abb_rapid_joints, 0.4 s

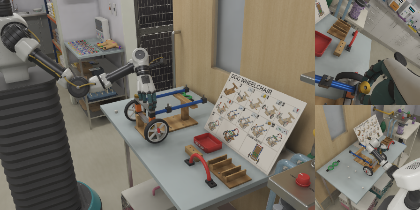R joints 37 24 72 -20 -109 82, 479 -522 174, 0 -1 -100, -24 -97 1, 22, tips 16 26 124, 24 64 126, 6 62 125, -10 43 56, -22 42 51. Torso joints 436. Base. Camera 1 -1630 734, 38 82 -42, 90 -44 -5
MoveAbsJ [37.2,24.0,71.7,-19.6,-109.0,82.2], vmax, fine, tool0;
g_MoveTo 21.8;
Set_thumb [15.5,26.3,124.2];
Set_index [23.8,63.9,125.6];
Set_middle [5.8,62.3,124.9];
Set_ring [-10.1,42.9,55.6];
Set_little [-22.0,42.0,50.6];
Set_torso [435.7];
Set_base [0.0,0.0,0.0];

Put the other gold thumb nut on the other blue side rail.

MoveAbsJ [22.2,35.3,92.7,3.6,-94.2,53.9], vmax, fine, tool0;
g_MoveTo 38.2;
Set_thumb [15.5,20.0,124.2];
Set_index [23.4,73.4,125.7];
Set_middle [5.7,73.5,125.1];
Set_ring [-10.1,41.4,59.6];
Set_little [-22.0,40.5,54.1];
Set_base [0.2,0.0,0.0];
